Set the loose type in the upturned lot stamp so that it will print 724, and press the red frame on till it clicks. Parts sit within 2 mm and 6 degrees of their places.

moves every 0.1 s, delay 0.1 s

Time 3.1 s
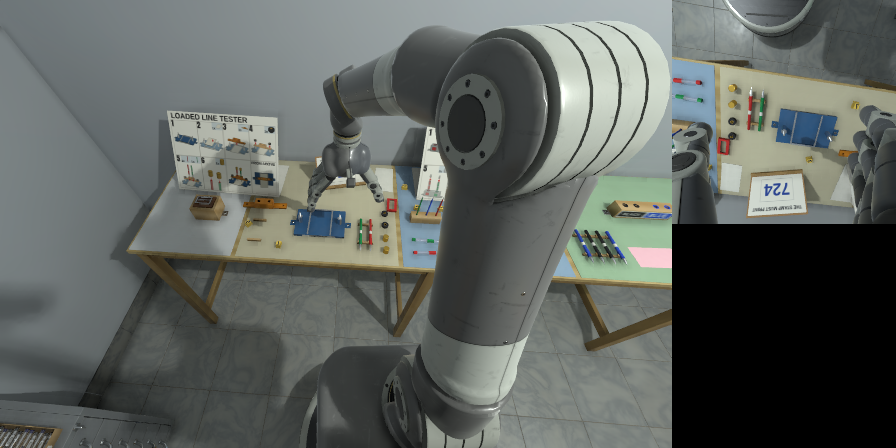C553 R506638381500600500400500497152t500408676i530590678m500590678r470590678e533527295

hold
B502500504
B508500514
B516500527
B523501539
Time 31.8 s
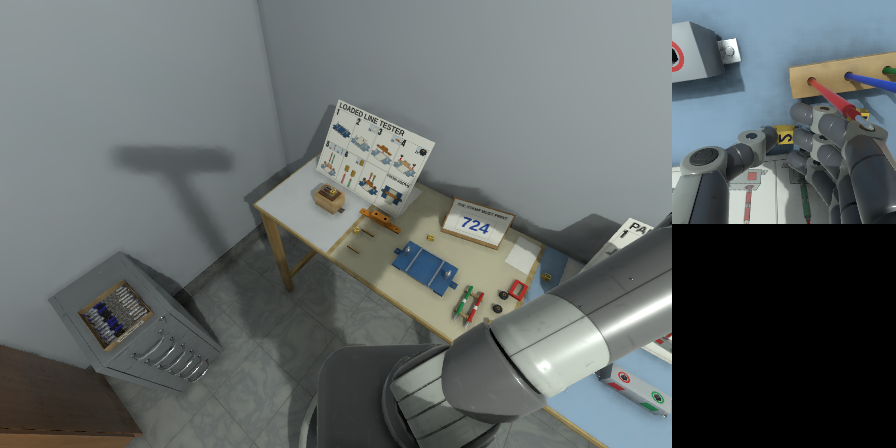C553 R680699315500600500435500576014t500481675i530514677m500519678r470516677e611563296

hold
hold
Ri500503500r500503500
Ri500504501r500504501
Ri500504501r500504501
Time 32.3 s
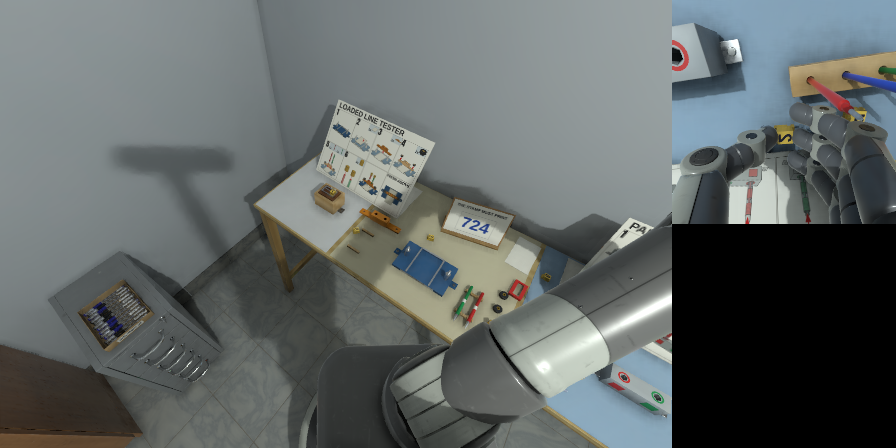C553 R680698315500600500435500576014t500481675i530514677m500519678r470516677e610562295

Ri500504501r500504501
Ri500504501r500504501
Ri500504500r500504500
Ri500504500r500504500
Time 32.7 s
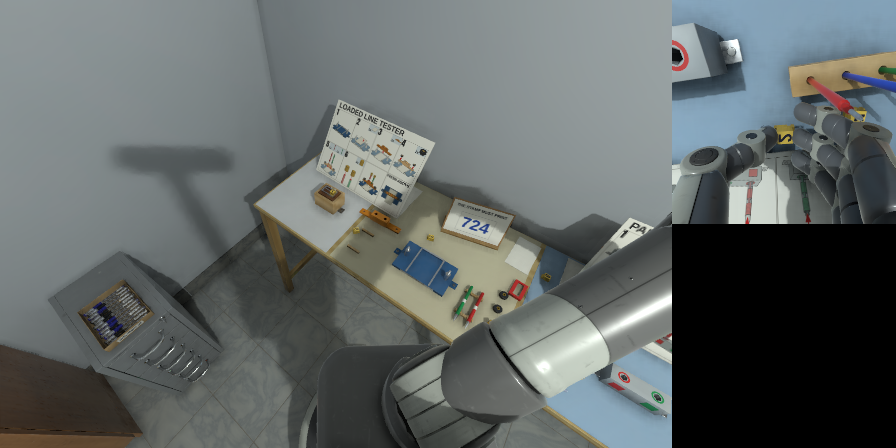C553 R680698315500600500435500576014t500481675i530519678m500519678r470521678e610562296

hold
hold
hold
R499490504
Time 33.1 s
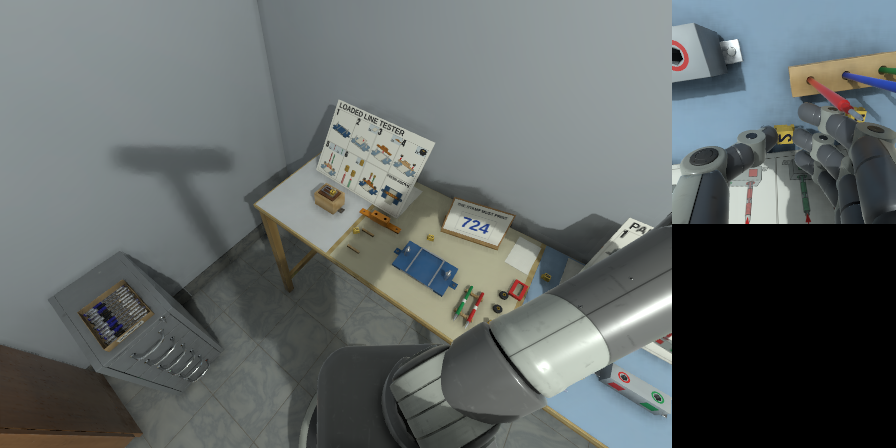C553 R680698315500600500435500576014t500481675i530523678m500519678r470525678e610562296

R497479509
R492469515
R486465519500501500500
R475468526500504500500
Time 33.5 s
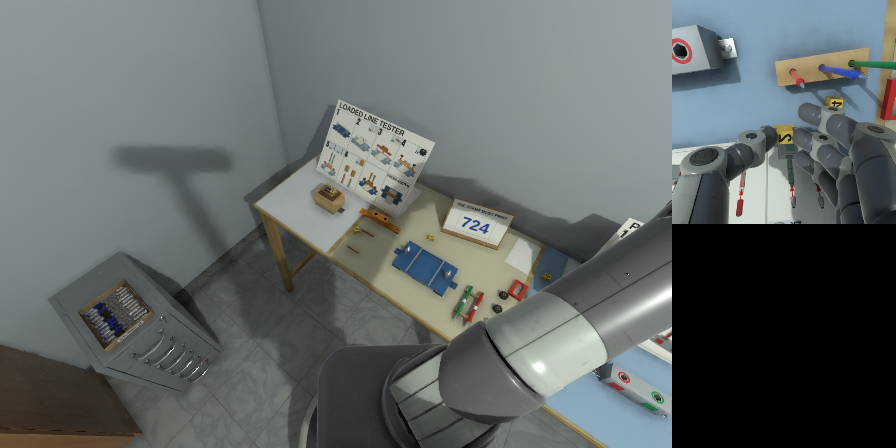C553 R677688320500600500435500576014t500481675i530523678m500519678r470525678e606557296

R463475531500506501500
R454485534500508501500
R451493533499511501500
R450496531499512501500
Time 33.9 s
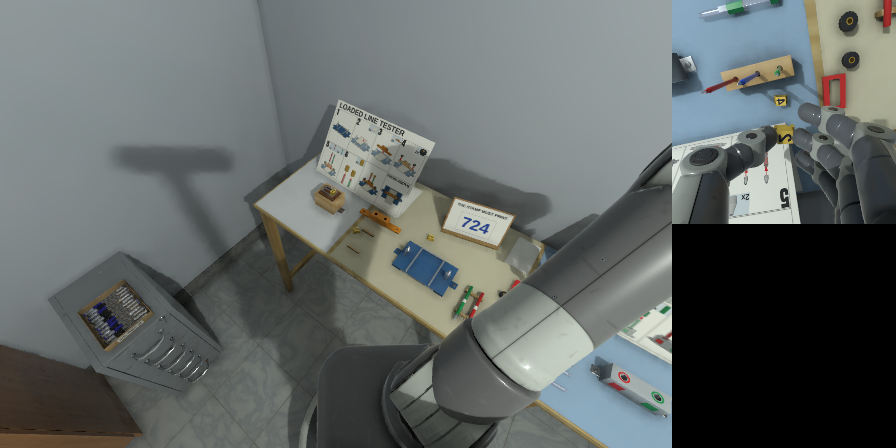C553 R660679334500600500444500583014t500481675i530523678m500519678r470525678e593547300

R449497532500513501500
R449497531500513500500e469490515
R450497531500513501500e469492515
R450497532500513501500e471493512
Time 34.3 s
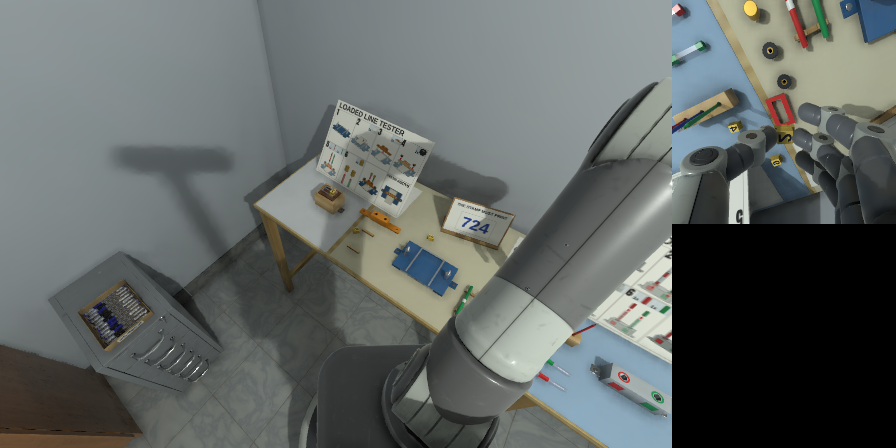C553 R637677348500600500462500592014t500481675i530523678m500519678r470525678e579542307

R450497532500513501500
R450497531500513501500
R449497532499513501500
R449497532499513501500
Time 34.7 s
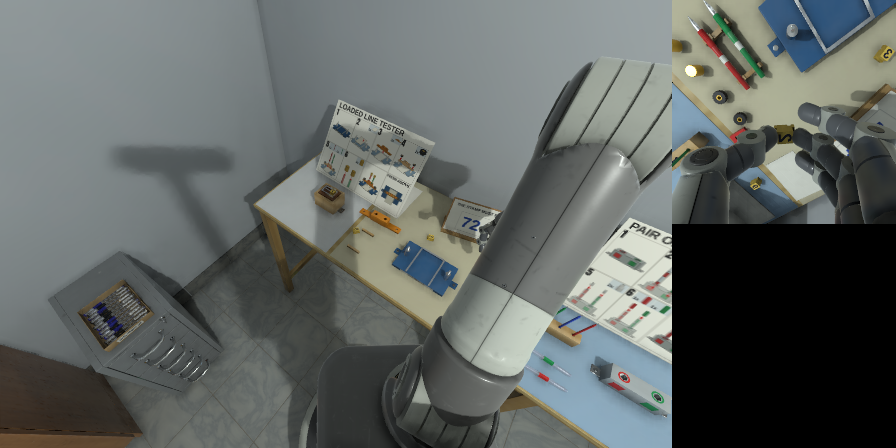C553 R615676362499600500482500598014t500481675i530523678m500519678r470525678e566539312

R449497532500513501500
R450497531501513501500
R450497531500513500500
R449497532500512500500
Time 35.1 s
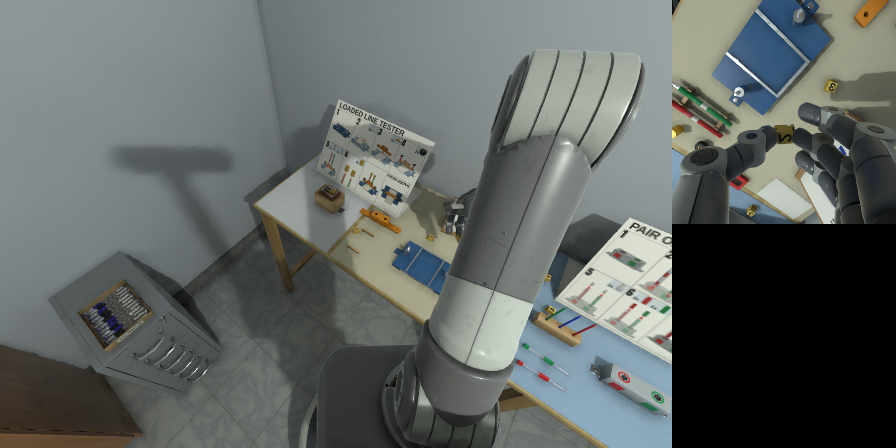C553 R595675375498600500500500600014t500481675i530523678m500519678r470525678e555538316

R449498532500512501500
R450498531500513501500
R450497532501513501500
R449497532501513501500
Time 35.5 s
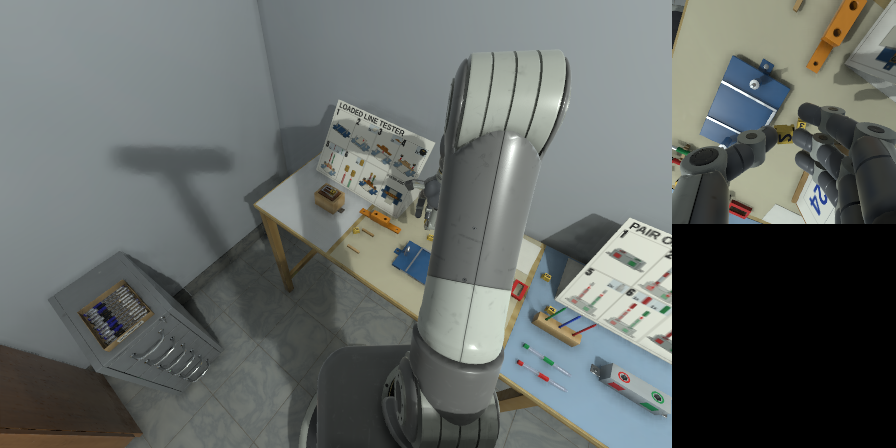C553 R572674389498600499519501598014t500481675i530523678m500519678r470525678e543540321

R449498531500513500500
R450497531500513500500
R450497532501513501500
R450497532501513501500
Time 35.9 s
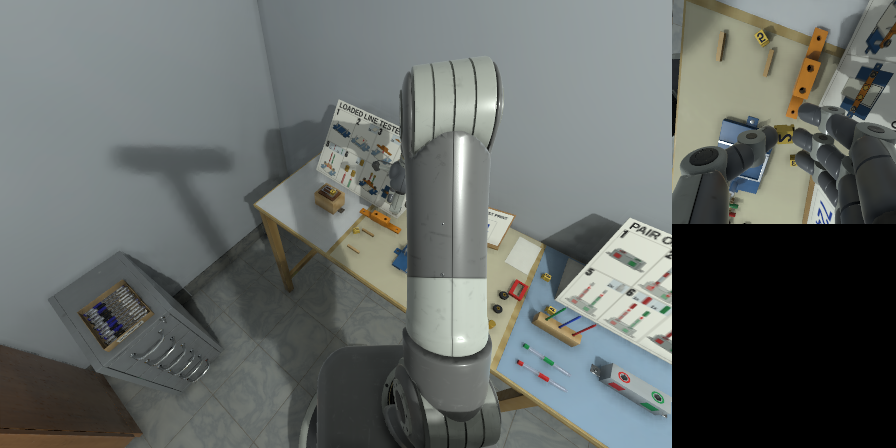C553 R547672405498600500542501591014t500481675i530523678m500519678r470525678e531545326

R449497531500513500500
R449498531501513500500
R450498531501512501500
R451497531501510501500e473525514
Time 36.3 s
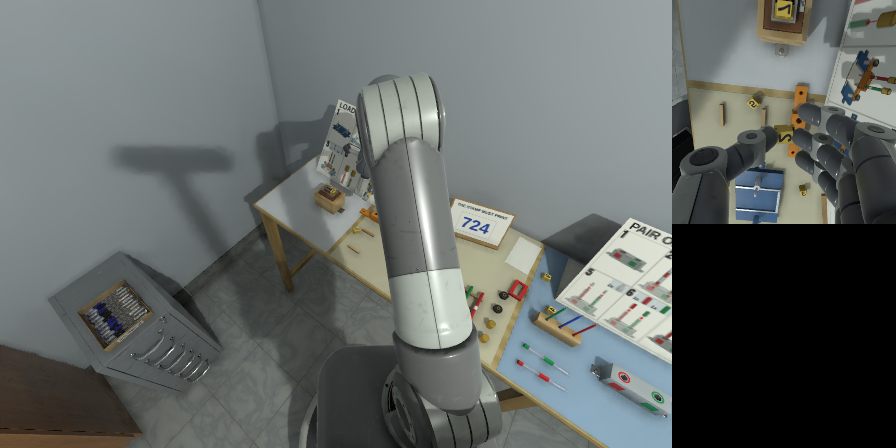C553 R524671419498600501559501581014t500481675i530523678m500519678r470525678e520552332

R451497532501509500500e474527514
R453499529501506500500e480527514
R459501525501503501500
R467504521501502501500
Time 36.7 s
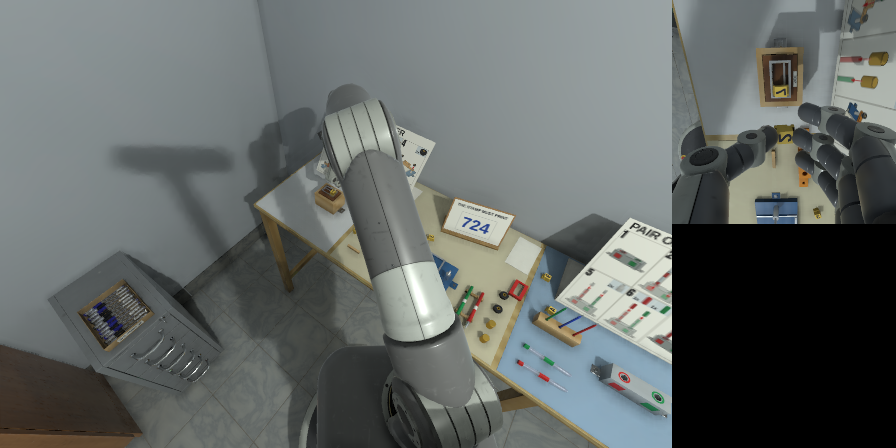C553 R503670432498600501568500573014t500481675i530523678m500519678r470525678e509564339

R474507517
R484512510
R493513505
R499508502
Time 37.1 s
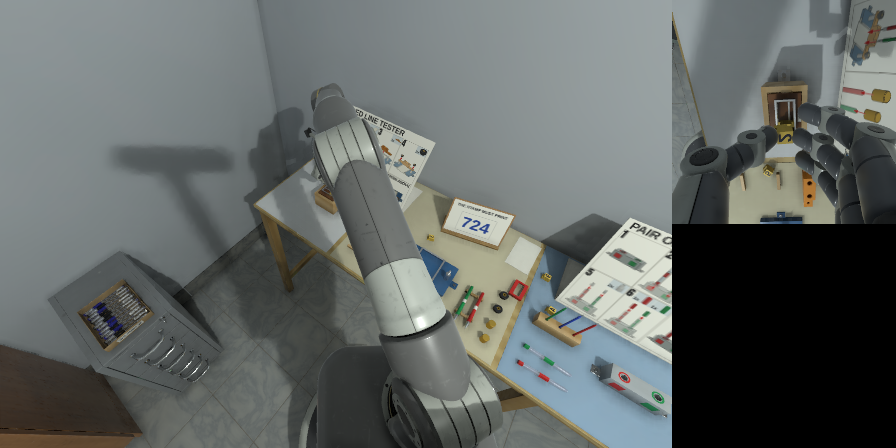C553 R493673438498600501569500572014t500481675i530523678m500519678r470525678e505575344

hold
hold
hold
hold
